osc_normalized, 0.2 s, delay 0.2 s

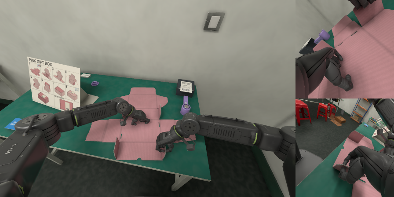R 336 -70 43, -24 -1 -97, 8 100 -3, 0, tips 14 26 91, 17 38 89, 5 36 58, -8 35 54, -17 33 48. L 507 44 2, 0 3 -100, -17 98 3, 32, tips 12 -9 91, 13 -70 91, 5 -37 63, -8 -34 56, -18 -33 50. Base. Camera 132 0 603, 70 0 -71, 0 -100 0

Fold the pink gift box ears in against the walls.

[0.082, 0.005, 0.057, 0.001, -0.099, -0.003, 1.00, 0.000, 0.000, 0.000, 0.002, -0.006, -0.005, 0.000, 0.000, 0.000, -0.001, 0.004, -0.010, 0.001, 0.000, -0.007, 0.000, 0.000, 0.000, 0.000, 0.000, 0.000, 0.14, 0.000, 0.000, 0.000, 0.000, 0.000, 0.000, 0.000, 0.000, 0.000, 0.000, 0.000, 0.000, 0.000, 0.000, 0.000, 0.000, 0.000, 0.000]
